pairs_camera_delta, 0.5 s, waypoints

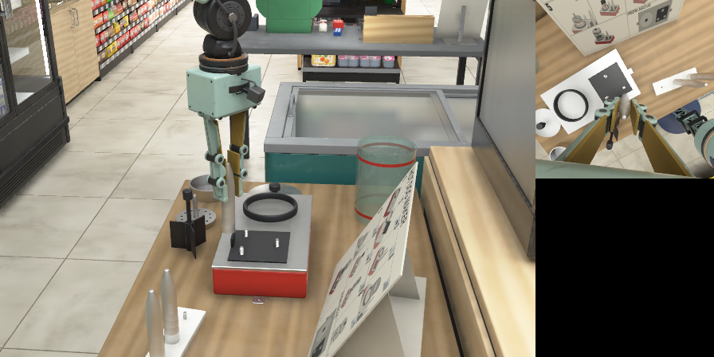R -79 16 1309, 1 91 41, -69 30 -66, 26. Camera 774, -1 -91 -41

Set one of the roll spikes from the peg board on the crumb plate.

position x=+29 y=-17 z=+52 rotation rx=+0.5 ry=-16.0 rz=-7.5 grip=-26
